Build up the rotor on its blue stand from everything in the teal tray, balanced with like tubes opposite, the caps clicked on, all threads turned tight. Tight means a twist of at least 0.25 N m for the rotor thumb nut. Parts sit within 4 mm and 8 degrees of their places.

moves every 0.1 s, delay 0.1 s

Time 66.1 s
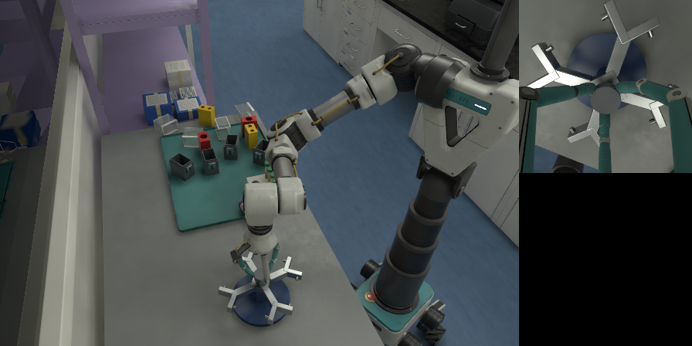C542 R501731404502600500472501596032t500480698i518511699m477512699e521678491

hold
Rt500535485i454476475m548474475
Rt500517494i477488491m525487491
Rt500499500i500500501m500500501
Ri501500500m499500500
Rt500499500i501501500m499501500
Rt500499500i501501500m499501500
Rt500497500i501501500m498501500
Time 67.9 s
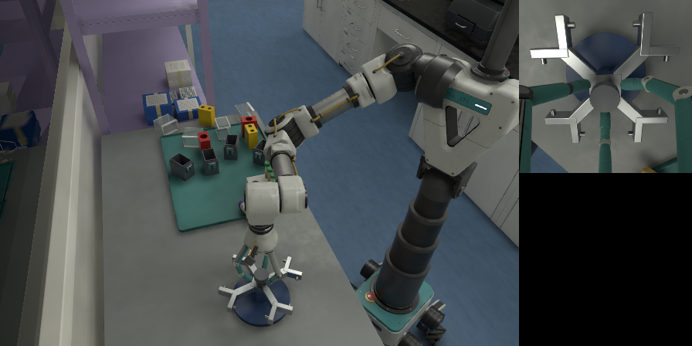C542 R501730404501600499426501567046t500471699i526515699m474514699e519675493

R501498500499431501500
R502499501499431500500
R501499501499431500500
R501499500499431500500e493485503
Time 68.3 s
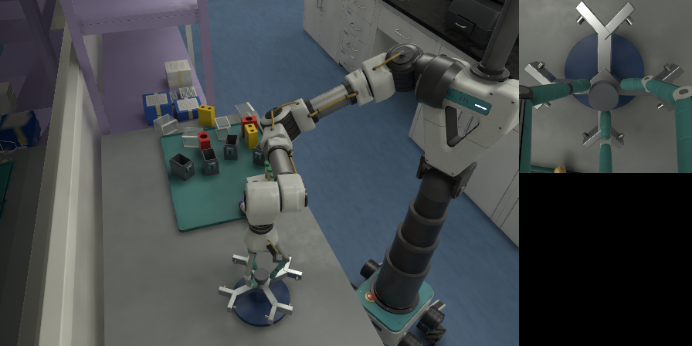C542 R501730404501600499400501491046t500471699i526515699m474515699e516669494

R501498499499431501500
R502498500499431501500
R502498500499431501500
R502499500500431500500
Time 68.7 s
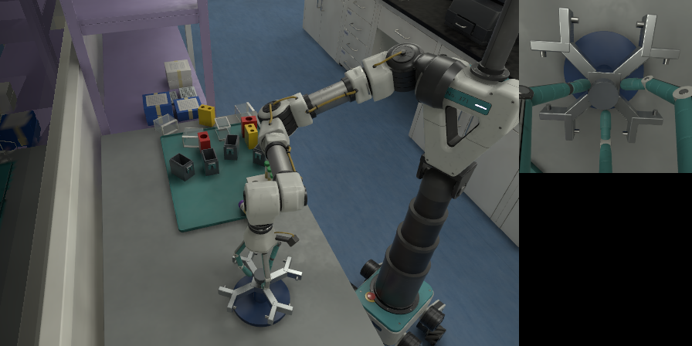C542 R501730404501600499440500420046t500471699i526515699m474515699e514665495

R502499500500431500500e495486501
R501499500500432501500
R501498500499432501500
R501498500499431500500
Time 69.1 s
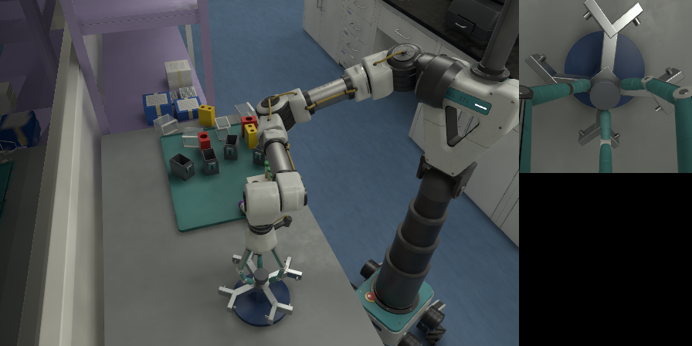C542 R501730404501600500518499402046t500471699i526515699m474515699e512660495

R501498500499431500500
R502499500499431500500
R502499500499431501500e496489501
R502499500499431501500
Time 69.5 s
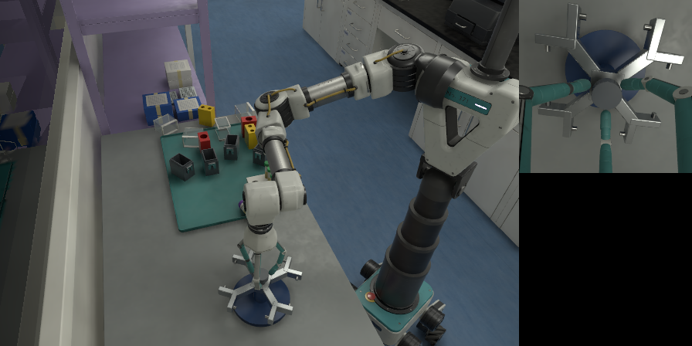C542 R501730404502600499584498446046t500471699i526515699m474515699e511657496

R501498500499431501500
R501498500499431501500
R501499500500446501500
R502499500500468500500
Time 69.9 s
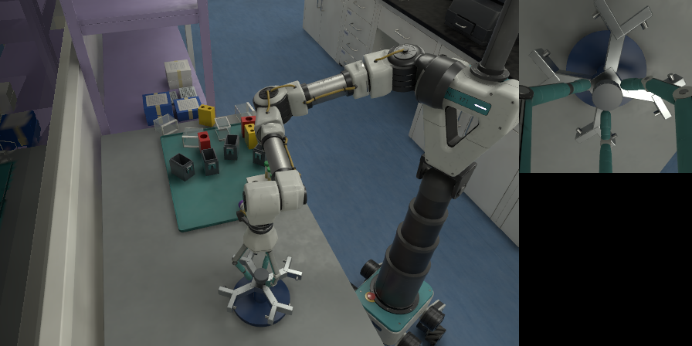C542 R501730404501600499596499526046t500471699i526515699m474515699e510654496

hold
R502499500500497500500
Rt500505500i496498500m504497500
hold
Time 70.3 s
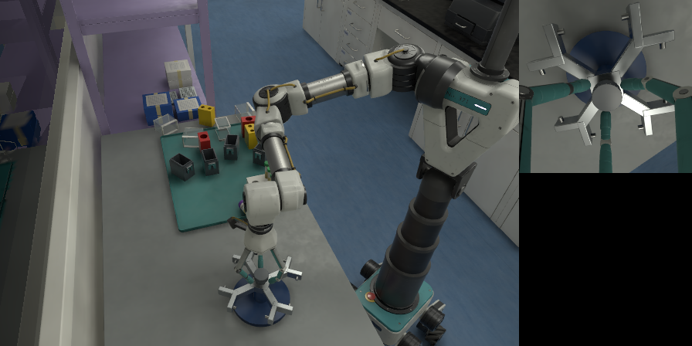C542 R501730404501600500585499552046t500471699i526515699m474515699e510653496

Rt500505500i496498500
Rt500505500i496498500m504498500
Rt500505500i500500499m500501500
Rt500501500i498499500m502499500
Rt500516494i478487492m522487492
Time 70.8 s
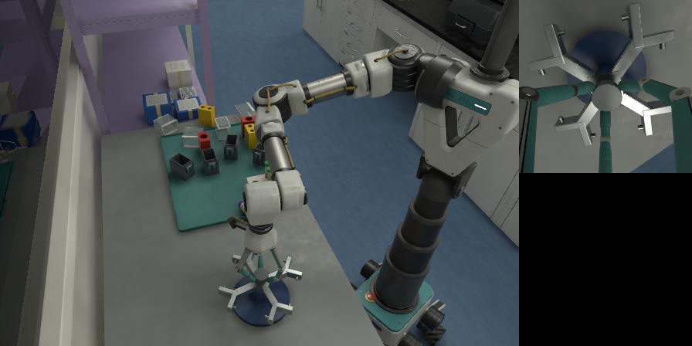C542 R501730404501600500585499552037t500477700i523513699m477513700e510653496

Rt500530487i460477481m540476481
Rt500539482i450471472m550471472
Ri451472473m550473473
R502497500500513500500t500537484
R502497500500533500500
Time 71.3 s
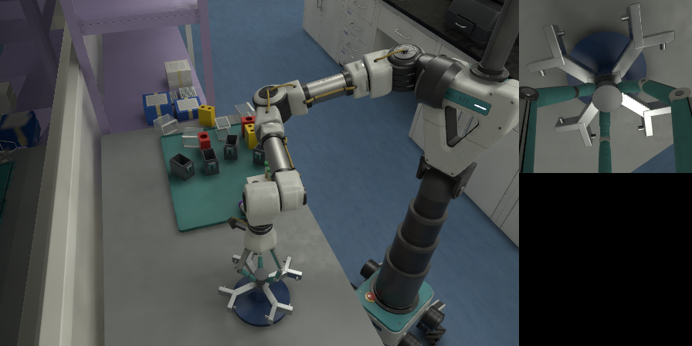C542 R501731404501600500586499552032t500480698i520513699m479511699e510653496

R502497500500550500500e501504501
R502497500501559500500
R502497500501561500500
R503497500501562500500
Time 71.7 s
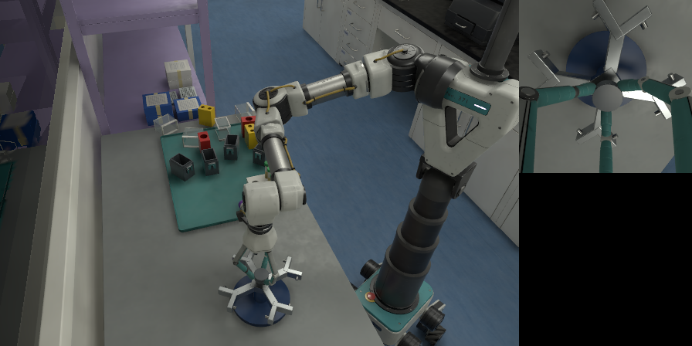C542 R501730404502600499600498506032t500480698i522511699m480513699e510654496

R503497499501562500500i449475473m547471473
R503497499500562500500e502507500
R503497499501562500500
R502497498501562500500i448476473m546471474
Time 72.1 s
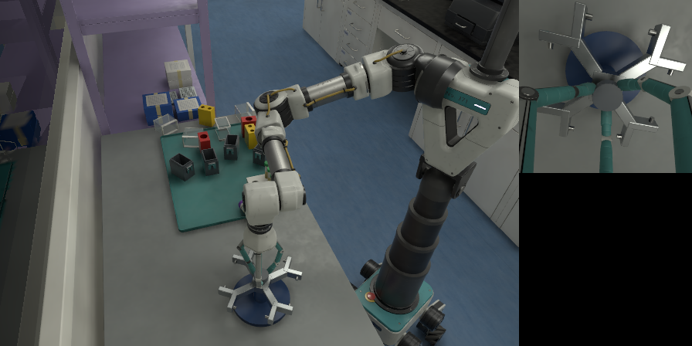C542 R501731404502600500577498436032t500480698i522510699m481512699e511658496

R502497498501562500500
R502497497500562500500
R502497497500562500500
R501497497500562500500i448477473e503508499
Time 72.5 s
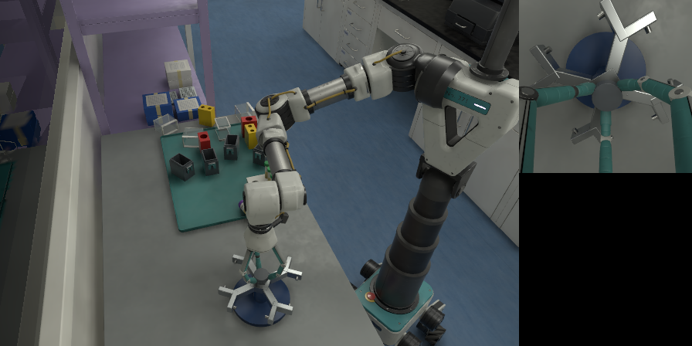C542 R501731405502600500514500401032t500479698i522510699m481512698e512661496

R501497497501550500500
R500497497500530500500
hold
hold
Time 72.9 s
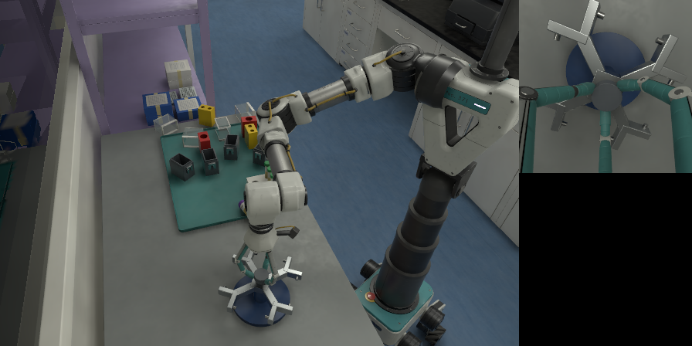C542 R502731405501600500455501411032t500479698i521510699m480511698e513663495

hold
R500497497500501500500i448478473
R500497497500506500500
R500497497500512500500
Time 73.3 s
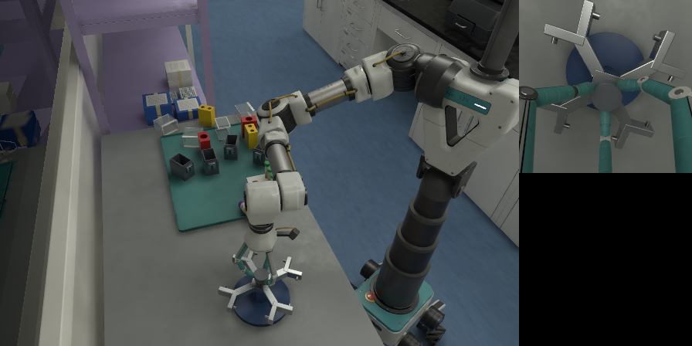C542 R502731405501600500452500413032t500479698i521511699m480511698e513664496

R500497497500517500500
R500497497500519500500
R500497497500519500500i447479473
R499497497500519500500
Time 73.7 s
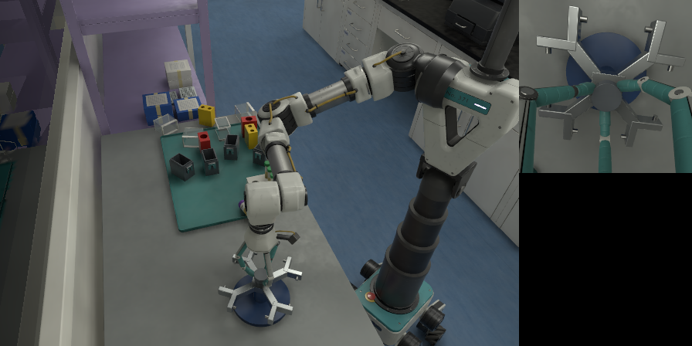C542 R502731405502600500435501424032t500479698i521511699m480511698e514665495

R499497497500519500500
R499497497500520500500
R499497497499520501500
R499497498499520501500
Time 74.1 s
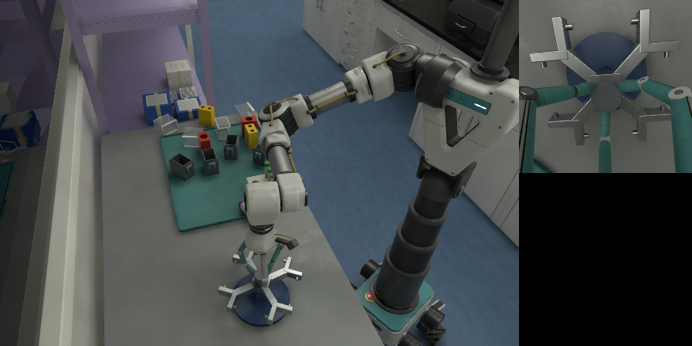C542 R502731405502600500420501440032t500479698i521511699m480511698e514666495

R499497498500519500500
R499497497500519500500e500499499
R499497497500520500500
R499497497500520500500t500537485i446481473
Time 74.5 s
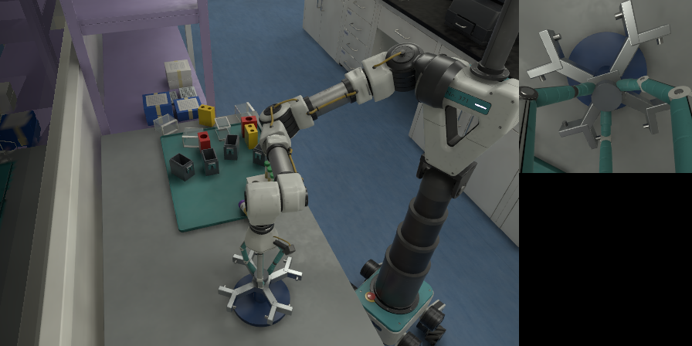C542 R502731405501600500408501460032t500479698i522510699m481512698e515667495

R499497497499516500500
R499497497499512500500i445483473m544469474
R499497497499509500500i444484473m544467474
R498497497500508500500
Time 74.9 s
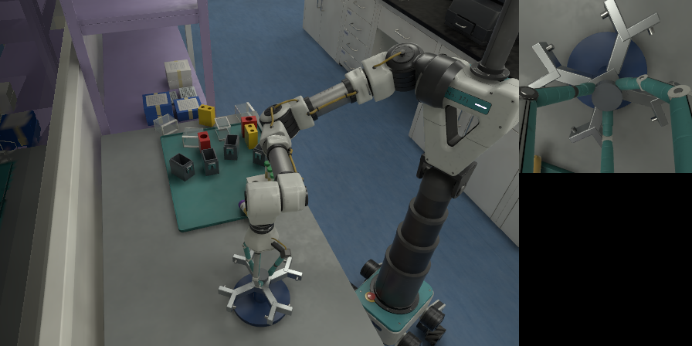C542 R502731405501600500403501476032t500479698i523508699m482514698e515668495

R498497497500507500500i443486473m543466474
R501499500500498500500
Rt501537485i443487472m543465473
R501499500
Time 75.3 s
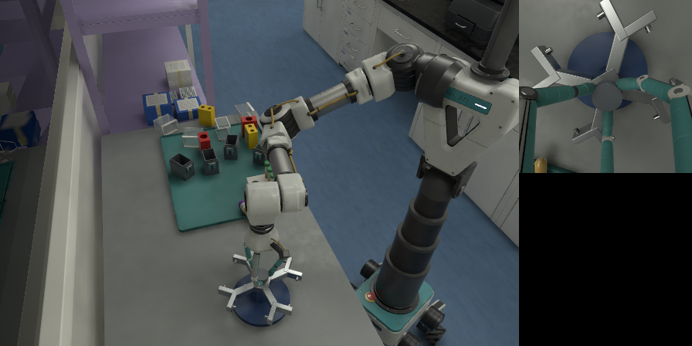C542 R502731405502600500402502479032t500480698i522509699m482514698e515668494

hold
Rt501536485i443486472m543464473
Rt500521493i466491488m526479488
Rt500502500i497499500m503498500
Rt500499500i501500500m499501500
Rt500499500i501501500
Rt500499500i500502500m498500500
Rt500499500i501502500m498501500
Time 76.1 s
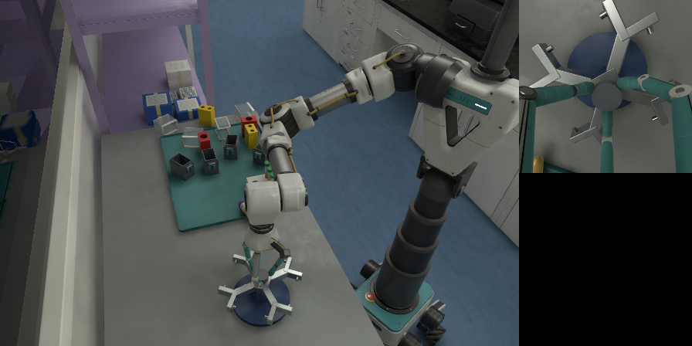C542 R502731405502600500403502477037t500477698i525510699m480515699e515668495

Rt500498500i502502500m497501500
Rt500498499m498501500
Ri500501500
Rt500498500i500501500m499500500
R501492502t500497501i499502500m498499500
R499478506i500502500
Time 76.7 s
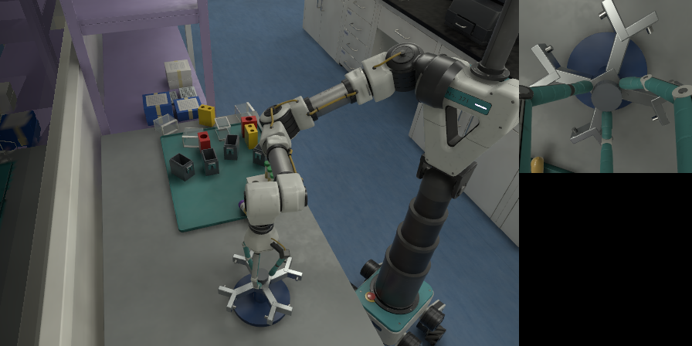C542 R502731405502600500403502477043t500474698i526513699m476516699e515668495

R495470517t500493501i504504500m494502500
R488474536t500488501i509506500m490505500
R482486553500499500500t500484501i513508500m486508501
R478496563t500483500i515509500m485508500
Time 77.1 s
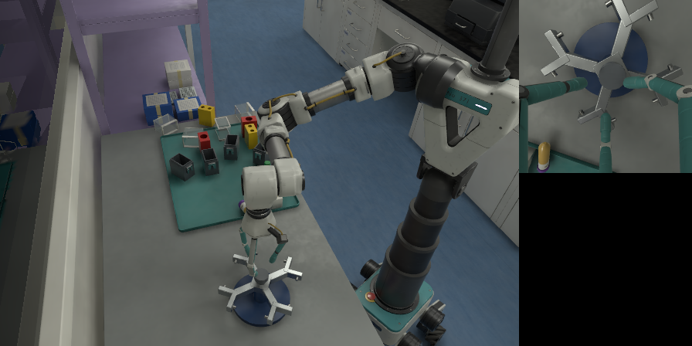C542 R499723412501600500403501477061t500463699i532518699m468519699e513665500

R478502565500499500500t500487500i512507500m488507500e499489562
R478503565t500492500
R478504565501499500500i503502500
R478504564
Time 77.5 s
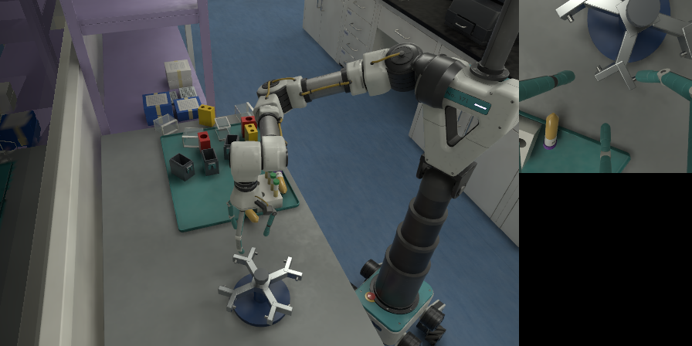C542 R490723435501600499403501476092t500447700i545526699m455526699e513662521

R478505564501499500500
R477504564500499501500
R477504565
R478504565500499500500
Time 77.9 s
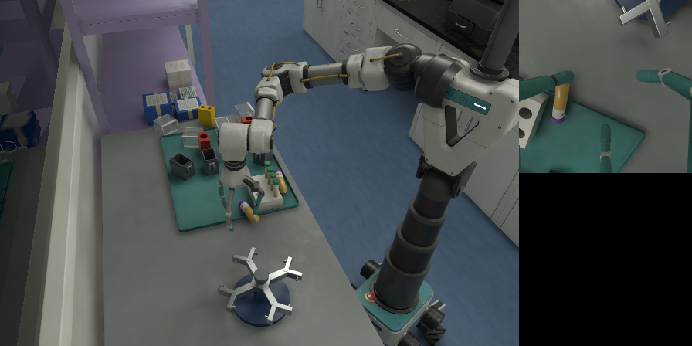C542 R482726457501600499403501475093t500447700i546526699m454527699e516657540

R478504565
R477504565500499500500
R477504565501499501500
R478504565
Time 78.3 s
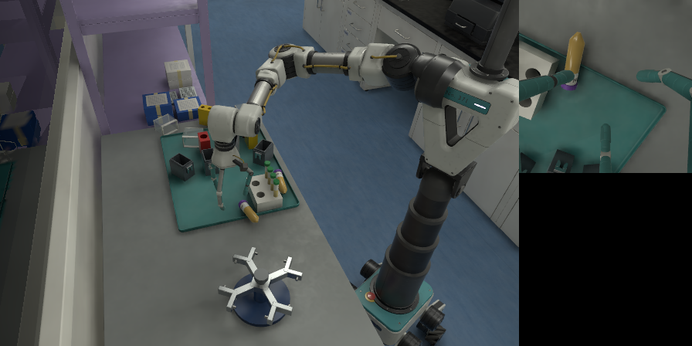C542 R473728480501600499403501474093t500447700i546526699m454527699e521649556

R478504564500499501500
R477504565500499500500
R477504565500498500500
R478504565
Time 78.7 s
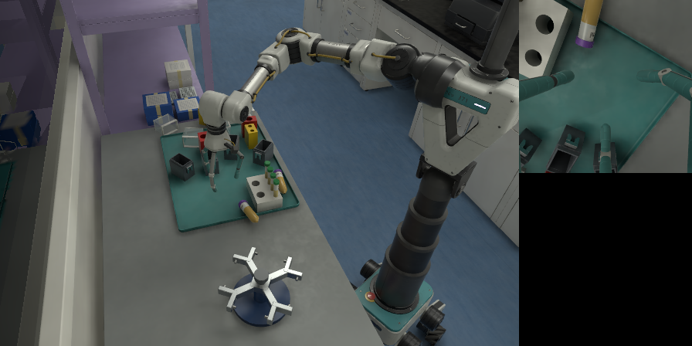C542 R465730503501600499404501473093t500447700i546526699m454527699e527640567

R478504565
R478504565501499501500
R478504564
R478504564500499501500
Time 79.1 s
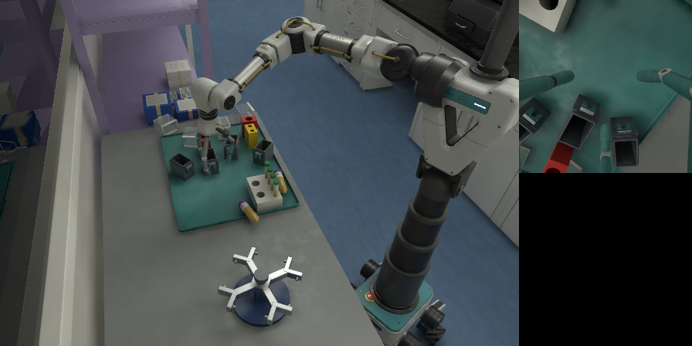C542 R456732525501600500404501471093t500447700i546526699m454527699e531633573

R480503560
R483502549
R490501534
R495500517
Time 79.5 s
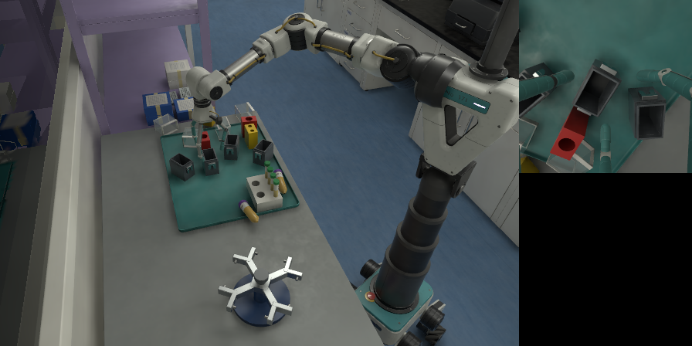C542 R449733545500600499404500471093t500447700i546526699m454527699e532630575

hold
R501498501
hold
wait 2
R500511498501499500500
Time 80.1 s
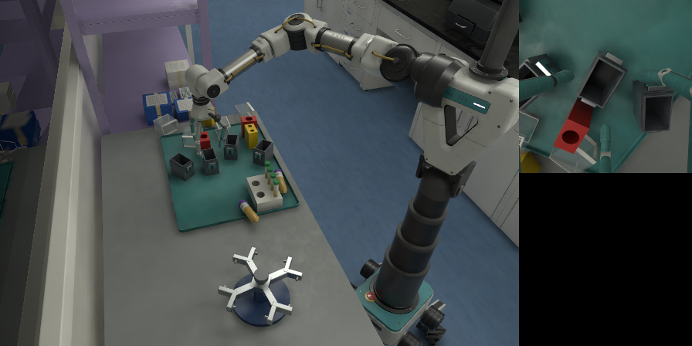C542 R448734548500600499404500471093t500447700i546526699m454527699e533631575

R499523497
R499531497
R500527498
R502517499
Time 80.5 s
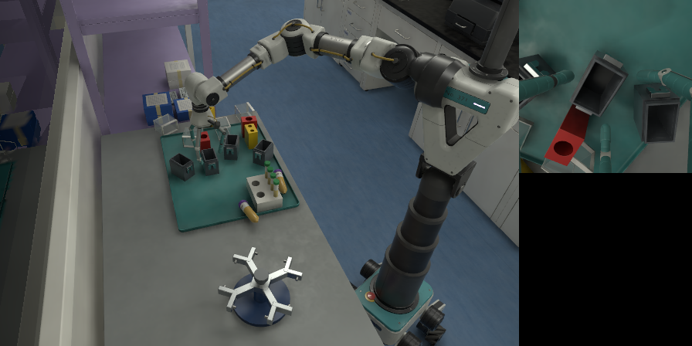C542 R447741547501600500405501470093t500447700i546526699m454527699e531635573

R502507500
hold
Rt500503500i497499500m503498500
Rt500505500i496498500m504497500
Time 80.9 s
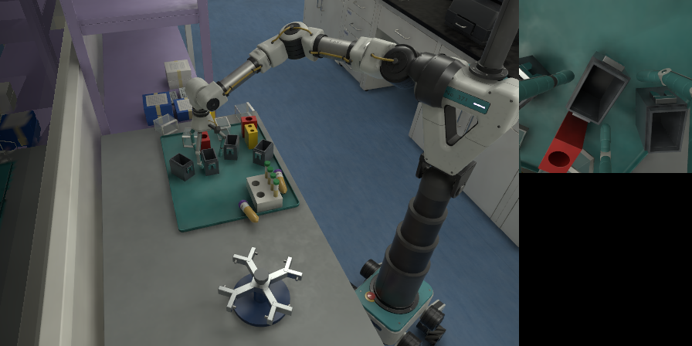C542 R447745547500600500405500470093t500447700i546526699m454527699e530637572

Rt500505500i496497500m504497500
Rt500505500i496497500m504497500
R502498500500500501500t500505500i496497500m504498500
Rt500505500i496498500m504498500
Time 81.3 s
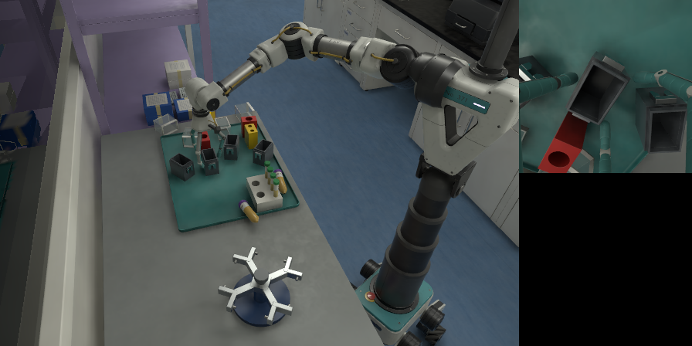C542 R447745547500600500405500470081t500453700i541523699m459523699e530637572

Rt500505500i496498500m504498500
Rt500500499i496498500m504498500
Rt500499500i496498500m504498500
Ri496498500m504498500
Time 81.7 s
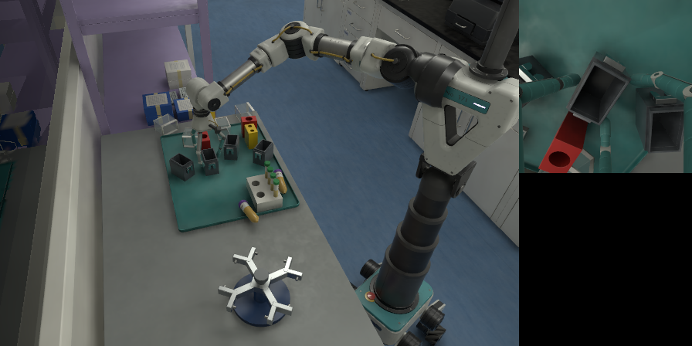C542 R447745547500600500405500470073t500455699i536521699m464521699e530636572

Ri496497500m504497500
Ri496497500m504497500
Ri500499500m504497500
Ri501500500m504497500
Rm504497500
Rm504497500
Rm504496500
Rt500505499i494496499m505496499
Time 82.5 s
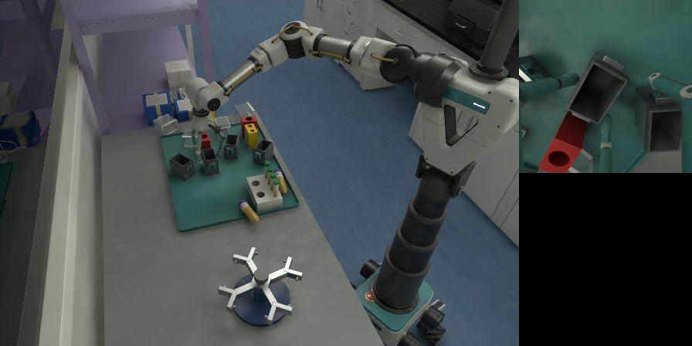C542 R447745547500600500405500470067t500454700i534520700m470519700e530636572

Rt500513498i485491497m514490496
Rt500520496i477486494m522485493
R502495500t500521496i480486494m521484493
R502482500t500526495i486484495m517482494
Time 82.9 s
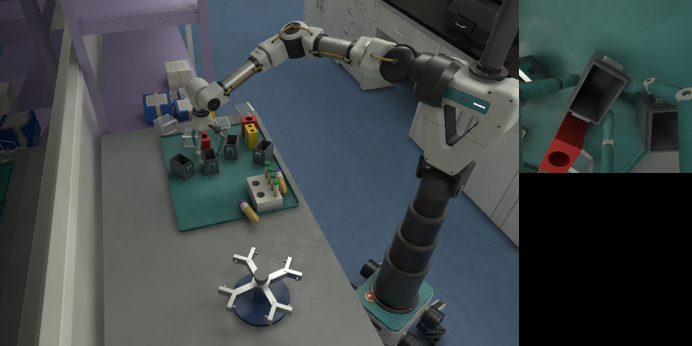C542 R447745547500600500405500470052t500456699i521518698m480518698e530636572

R501466500t500524496i493484497m510481495
R501448499i494484497m508480495
R502437497500499500500i495483497m507479495
R506437486500498500500i495483497m506478496
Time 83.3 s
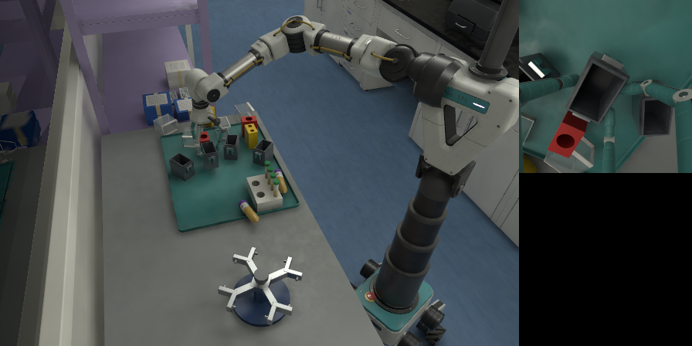C542 R447734547499600500405499470050t500456699i519516697m483517697e532632574

R509444473500495500500
R514462456500493499500i497483497m505478496
R516477444500491499500
R518489437500490499500i499483498m504478496
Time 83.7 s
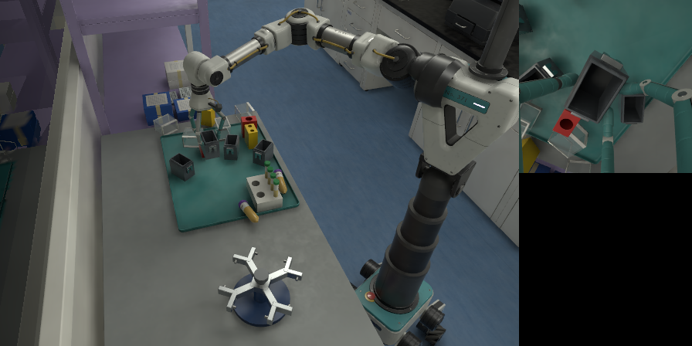C542 R450717537499600500407499464050t500454699i519515698m482515698e534627576

R518493435500489500500
R519494436500489500500i500483498m503479496e485521483
R519495435500490500500e484521480
R519494435500490500500
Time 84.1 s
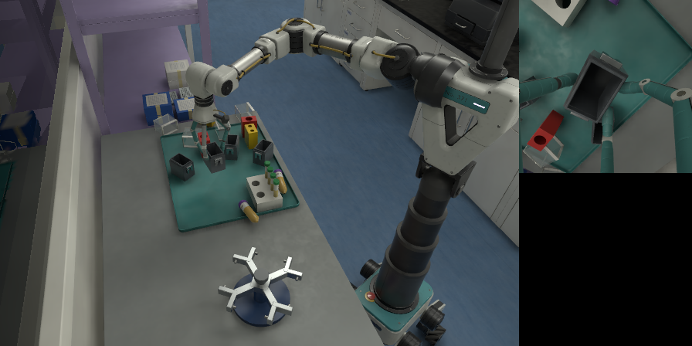C542 R456715515500600501412500452050t500453699i520514698m482514698e530633572

R518494435500490500500
R519495435499489499500
R519495435499489499500
R519495436500489500500
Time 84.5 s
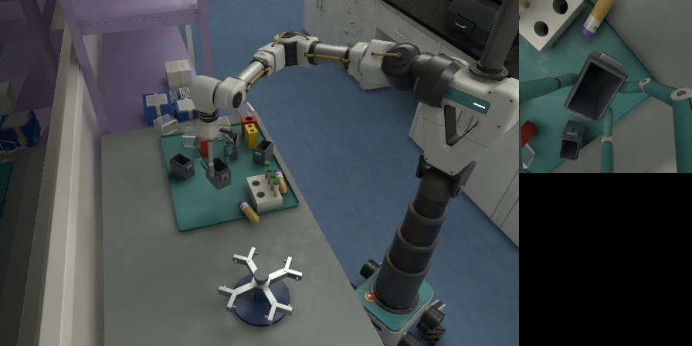C542 R462714492500600500419500442050t500453699i520514698m482514698e524640563

R519494435500490500500
R519494435500490500500
R519494435500490500500
R519494436500489500500e485515454
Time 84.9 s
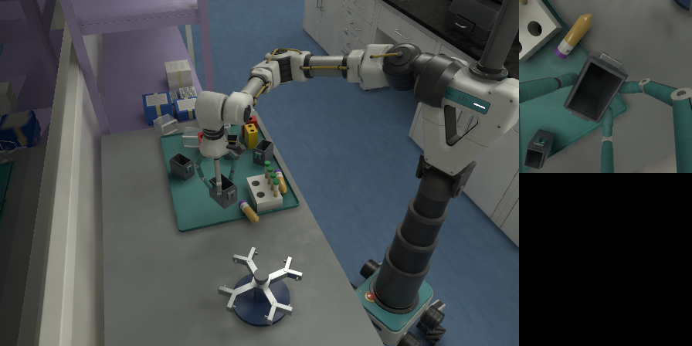C542 R468713470500600500427500432050t500453699i520514698m482514698e517649549

R519494436500489500500
R519494436499489500500
R519495436500490500500
R519495436500490500500
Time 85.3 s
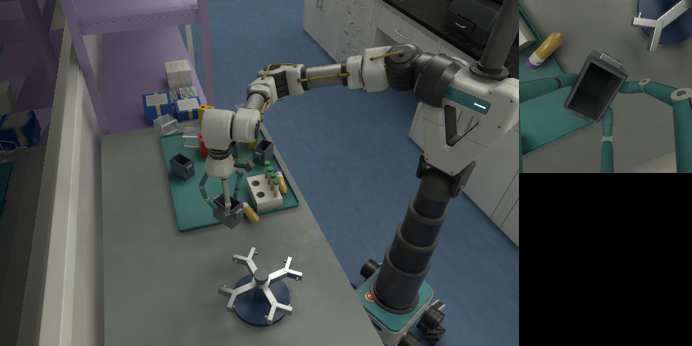C542 R474712447500600500436500423050t500453699i520514698m482514698e512654532

R519494435500490501500
R519494435499489501500
R519494436500489501500
R519495436500489500500
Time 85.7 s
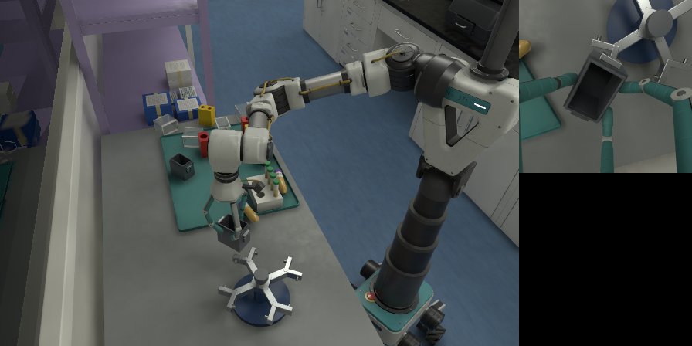C542 R480711425500600500447500415050t500453699i520514698m482514698e510658512

R519496436500490500500e504497442
R519496436499490500500e506494442
R519496436499490501500e509492442
R519497436499489501500e513492441
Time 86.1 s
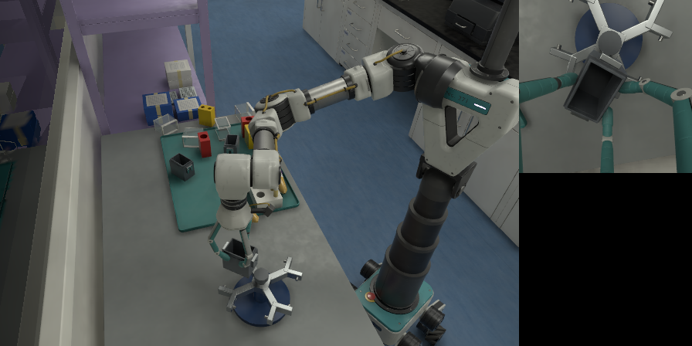C542 R486711402500600500458500409050t500453699i520514698m482514698e512657491

R518497439500490501500e516490441
R515497448500491500500e516489450
R512497461500494500500
R508497478499496501500
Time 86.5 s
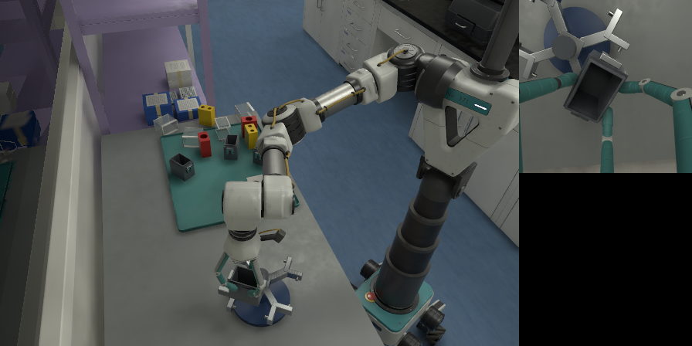C542 R492711382500600500468501405050t500453699i520514698m482514698e517654471

hold
R502497499
hold
hold
